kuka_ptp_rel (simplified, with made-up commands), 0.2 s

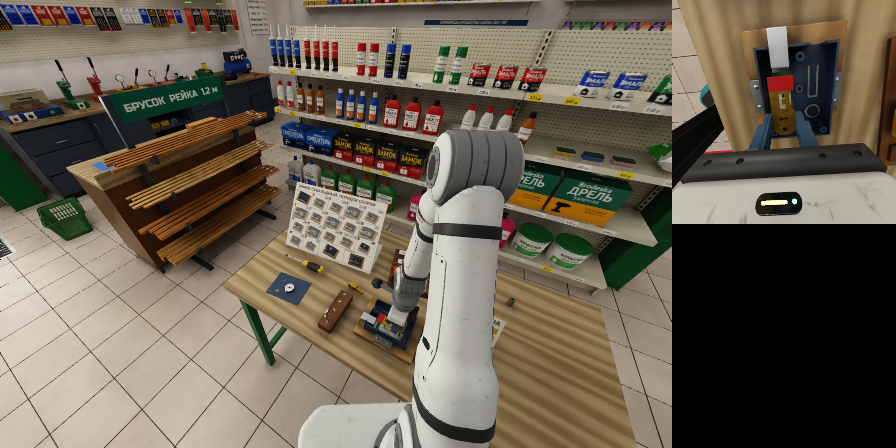R joints 9 32 139 -1 9 -66, 398 -53 88, 0 0 -100, 85 -53 0, 31. Torso joints 602. Base. Camera 9 148 824, 77 -2 -64, -3 -100 0

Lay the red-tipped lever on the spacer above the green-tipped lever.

PTP_REL {A1 -0.07, A2 0.86, A3 -0.08, A4 -0.06, A5 -0.78, A6 0.13}
GRIP(26.4)
